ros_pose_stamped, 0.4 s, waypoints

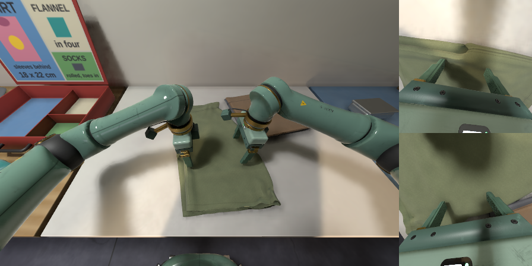R 486 -141 39, -1 12 -99, 100 8 0, 94. L 474 35 36, 0 -13 -99, 100 6 -1, 92. Base. Head 0 50. Camera 207 0 448, 64 0 -76, 0 -100 0
right_pose: {position: {x: 0.4865, y: -0.1414, z: 0.0387}, orientation: {x: -0.678, y: -0.733, z: -0.042, w: 0.043}}
right_gripper: {position: 0.0935}
left_pose: {position: {x: 0.4742, y: 0.0349, z: 0.0364}, orientation: {x: 0.684, y: 0.727, z: -0.046, w: 0.042}}
left_gripper: {position: 0.0922}
base: {forward: 0.0000, left: 0.0000, turn_left: 0.000}
head: {pan: 0.000, tilt: 0.870}

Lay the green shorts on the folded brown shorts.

right_pose: {position: {x: 0.4858, y: -0.1414, z: 0.0235}, orientation: {x: -0.678, y: -0.733, z: -0.042, w: 0.043}}
left_pose: {position: {x: 0.4736, y: 0.0348, z: 0.0209}, orientation: {x: 0.684, y: 0.727, z: -0.047, w: 0.042}}
